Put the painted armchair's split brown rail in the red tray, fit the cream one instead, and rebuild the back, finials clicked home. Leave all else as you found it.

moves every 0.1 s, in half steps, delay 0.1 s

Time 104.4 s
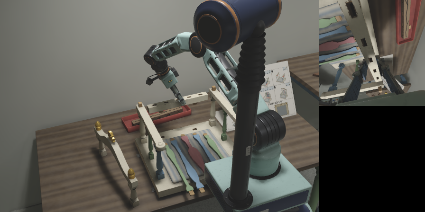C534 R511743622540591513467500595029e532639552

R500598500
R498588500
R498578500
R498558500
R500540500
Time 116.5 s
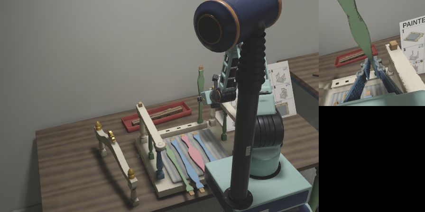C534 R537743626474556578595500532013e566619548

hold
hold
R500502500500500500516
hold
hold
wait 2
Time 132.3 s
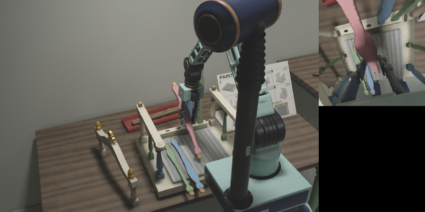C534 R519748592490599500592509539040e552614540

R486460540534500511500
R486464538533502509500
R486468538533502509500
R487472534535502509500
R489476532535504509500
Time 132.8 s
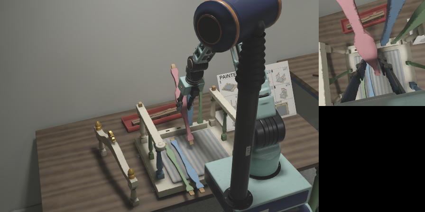C534 R515737603480593532591506540040e555607530

R490480531535506507500
R488484530533506507500
R488486528533508509500
R490490529533508509500
R490494529535508509500
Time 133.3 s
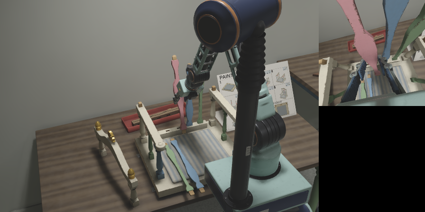C534 R512733611476576561593501536040e548606525

R490498527533506509500
R496504522525504507500
R497508514517502506500
R497516505
R498522500
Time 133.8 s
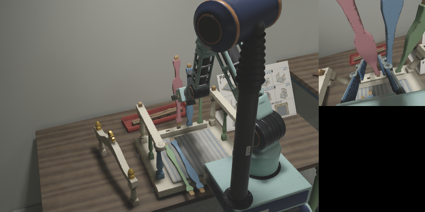C534 R510734617474558577595500532040e539612530

R500514500
hold
hold
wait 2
R500502500502500500500
R500506498502500502500
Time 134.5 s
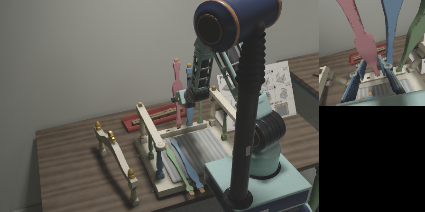C534 R510736617474558577595500532040e538614532

R501510496502500502500
R501510496e489510506
R500512498e489510506
R500512500e492510507
R500512500
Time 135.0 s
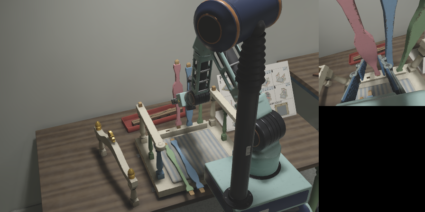C534 R510739616473557578595500532040e536616534

R500510500
R500510500
R500510500
R500510500
R500508500
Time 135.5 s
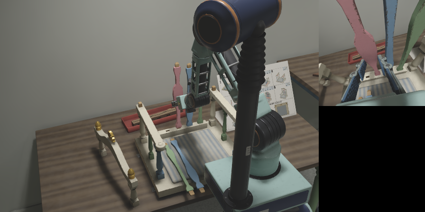C534 R510742617473557578595501532040e535619536

R500504500
hold
hold
R500500500
hold
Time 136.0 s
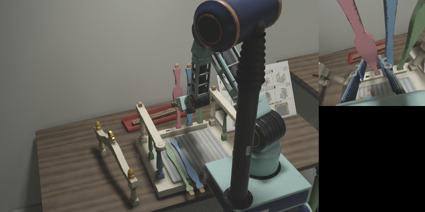C534 R510743617473557578595501532040e534620537

hold
hold
hold
hold
hold
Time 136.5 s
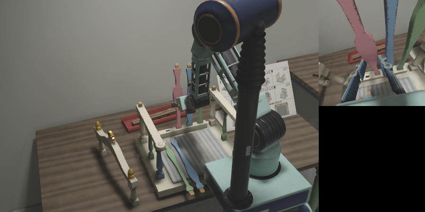C534 R510743617473557578595501532040e534620537

R500500500500500500515
hold
hold
hold
R500500498
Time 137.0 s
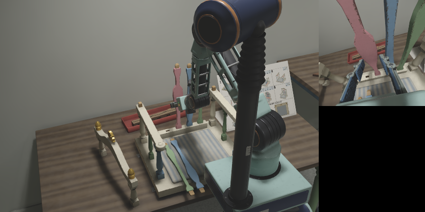C534 R510743617473557578595501532056e534620537

R504494489494500499500
R507486477486500497482
R512478462477498493500
R515480448469498490500
R512498443466498489500
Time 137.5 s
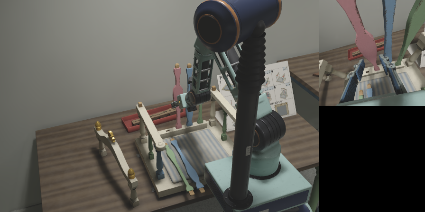C534 R511740612474565572595501533047e539613531

R506522444464498488500
R502534449464498488500
R500534449466498489500
R503534447466498489500
R503534447464498488500
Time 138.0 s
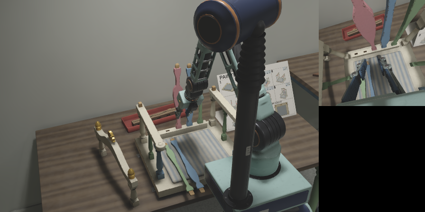C534 R513745596482587546594502534037e543608525

R503536446464498488500
R501536445464500488500
R501534445464500488500
R501534447464500488500
R503534447466502487500
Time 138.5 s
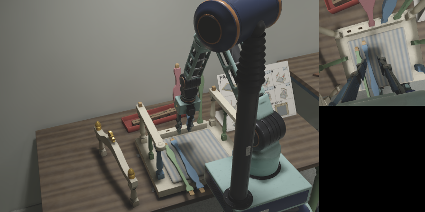C534 R514755581492599514594503534038e540611530

R503534447466502487500
R501534447464500486500
R501532447464500486500
R501532447466502487500
R500532449468502487500
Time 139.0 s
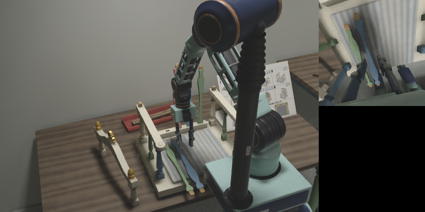C534 R514764567505598481595501533038e534622539

R502526460473500490500
R502518472481500494500
R501508484491500496500
hold
R500500500500500500500
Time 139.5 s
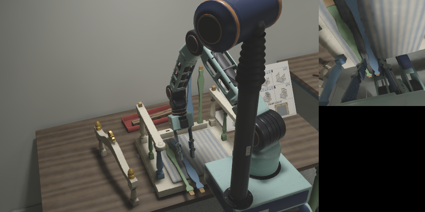C534 R515770557513591460595500532037e529632545

hold
hold
hold
R500508500496500499500
R500520500490500498500
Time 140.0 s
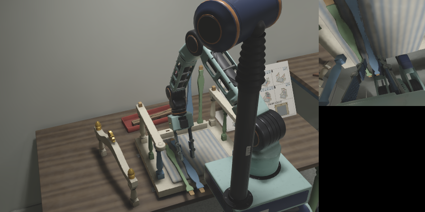C534 R515770557514591460595500532038e529632545

R500532498483500494500
R499538496481500494500
R499534496482500496500
R500524498488500498500
R500512498
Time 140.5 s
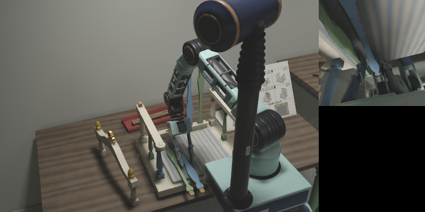C534 R515779556517583447595501532038e527645553

hold
R500500500500500500500
hold
hold
R500500500500500500463
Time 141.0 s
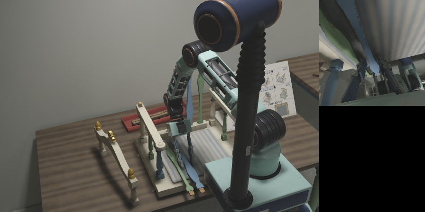C534 R515780556518582445595501532038e527648554

hold
hold
hold
hold
hold
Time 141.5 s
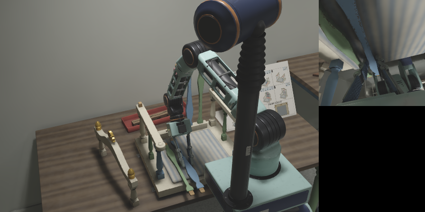C534 R515780556518582445595501532025e527648554

R500498502
R498484510504500501500
R494468519509500504500
R488452538518500510500
R484444556526500514500
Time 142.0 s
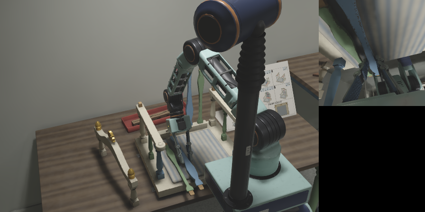C534 R514775559516585450595501532025e528644553

R480438565529498518500
R481440563529498518500
R481442561531498519500
R482446556531496519500
R483448552529496518500
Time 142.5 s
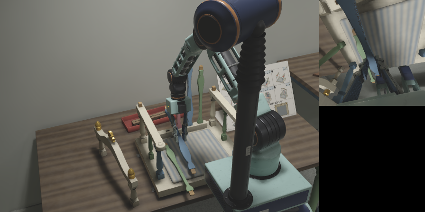C534 R508759576500597476593508535025e536626544

R485448550529496518500
R486450548531496517500
R484452548534496515500
R483458543532498513500
R485460542532500511500
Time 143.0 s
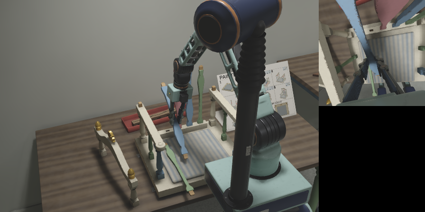C534 R504745590485599506590511542025e544613535

R486464538534502511500
R486468536535502509500
R489472534535504507500
R487476532533506507500
R488480530533508507500
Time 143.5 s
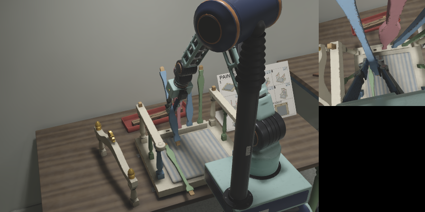C534 R500736600477590537590506542025e546607526

R490482531535508507500
R488486528535510507500
R490490529533510509500
R490494529533510509500
R492498527533508509500
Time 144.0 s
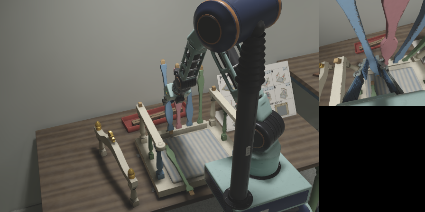C534 R497732608474571565593501535025e535608519

R494504521527504508500
R495510513517502506500
R497518505
R498522502502500500500
R500514500
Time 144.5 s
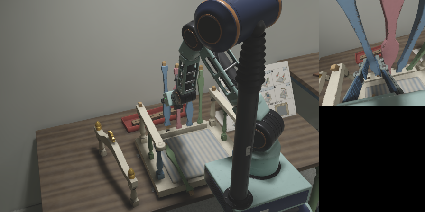C534 R496735612473558577595500533025e526615522

hold
hold
hold
hold
R500504500502500500500
R500508500
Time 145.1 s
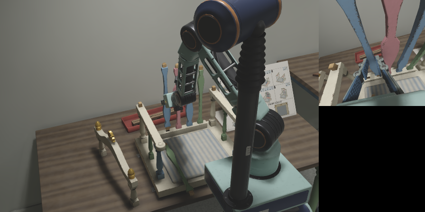C534 R496736612473557577595500533025e525616523

R500512498
R502510498
R502510498
R500512500
R500512500500502500500
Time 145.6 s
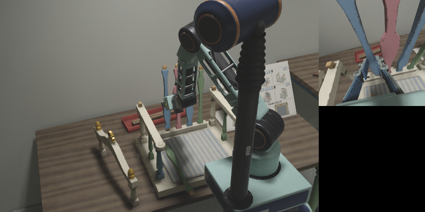C534 R496739612473557578595500533025e523618525

R500510500
R500510500
R500510500
R500510500
R500508498
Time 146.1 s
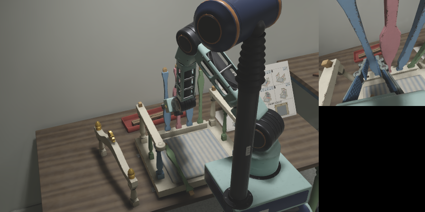C534 R496742612474557578595500532025e521620526

hold
hold
hold
R500500500500500500513
hold
hold
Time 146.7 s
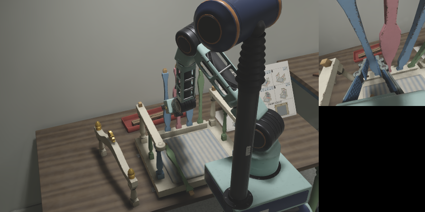C534 R496743612474557578595500532027e521621527

hold
R500500498
R504494489494500499500
R507484475485498495491
R512478460477498493500
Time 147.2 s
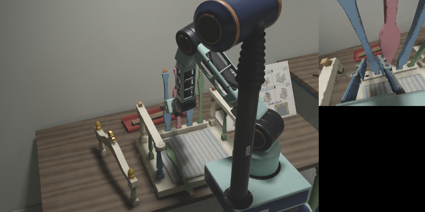C534 R496743611474558577595500532038e522620526

R515480448469498492500
R513500446466496489500
R509522447464496488500
R504534450464496488500
R504536450463496490500
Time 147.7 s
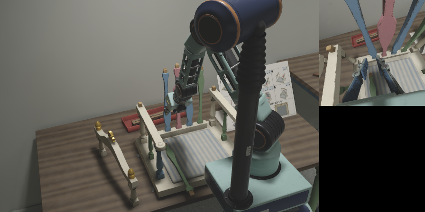C534 R500741597478579557594501534029e532609519

R505534448463498490500
R505534448464498488500
R505534448464498488500
R505536448464500488500
R505536448464502488500
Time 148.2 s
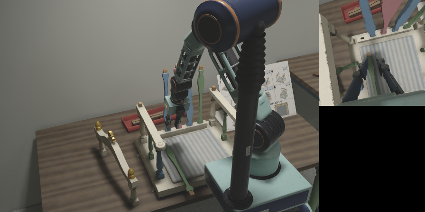C534 R501751583487596526593503536029e533611523

R505534448464502486500
R504532450466502487500
R504532450466502487500
R505534448466502487500
R505534448466502485500
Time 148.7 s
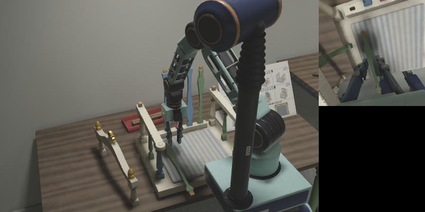C534 R502760569500600493594503533029e528619530

R505534448466502485500
R504530452468500487500
R504524462473500490500
R501516474481500494500
R501508486491500496500
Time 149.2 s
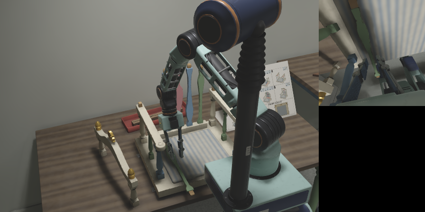C534 R504769556512593464595500532029e522631539

hold
hold
hold
hold
R500510500496500499500
R500520498490500498500
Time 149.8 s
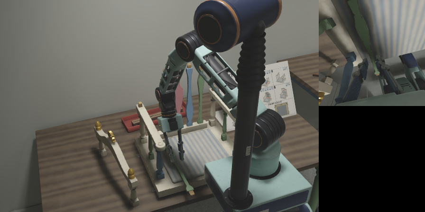C534 R504770554514591460595500532029e521634540

R501534496482502496500
R501540496481502494500
R501536496483500494500
R499524496488500498500
R500512498494500499500
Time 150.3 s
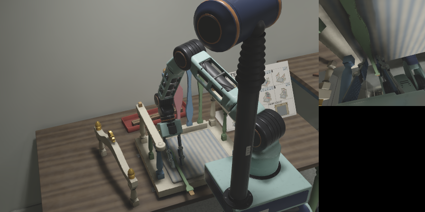C534 R504778553517583448595500532029e519647548

hold
hold
R500502500500500500471
hold
R500502500
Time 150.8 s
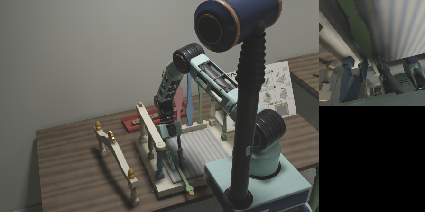C534 R504780553518582445595500532028e518650549

hold
hold
hold
R500498502
R498484508504500503500
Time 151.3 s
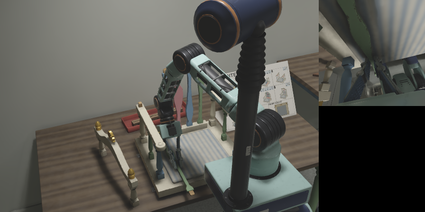C534 R504780553518582445595500532013e518650549

R494468519509500504500
R486452540518500510500
R480442557525498516500
R479440563529498518500
R479442561528498520500
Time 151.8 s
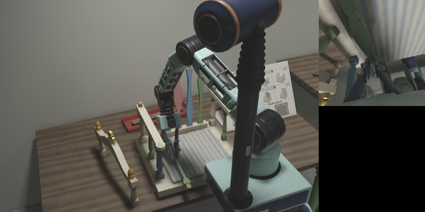C534 R501770561512589456595504532013e522639545

R480444557528496520500
R480444555530496521500
R481446551530496521500
R484450550530494521500
R482452549531494519500
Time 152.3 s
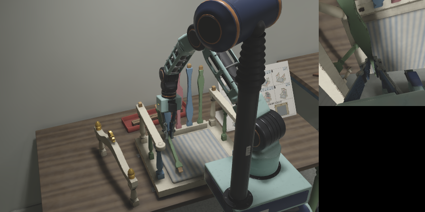C534 R496755577494598483592512537013e532622537

R480452545532496515500
R481454543534498513500
R483458541534498513500
R484464538534500511500
R484468536535504509500
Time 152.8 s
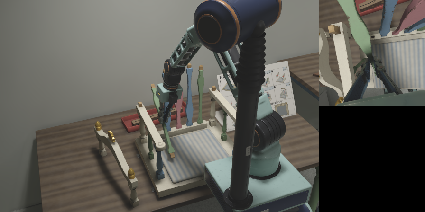C534 R491742589479597514588513545013e539611528

R485472532533506507500
R488476530534508505500
R486480530534510505500
R484482527535510507500
R486488526535512507500
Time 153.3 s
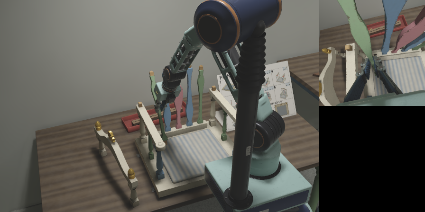C534 R486734598474585545590505543013e534608518

R488490526535512507500
R488494528533510507500
R488498526531510508500e448532487
R492504521527508508500e459532500
R495510513519504506500e468528506
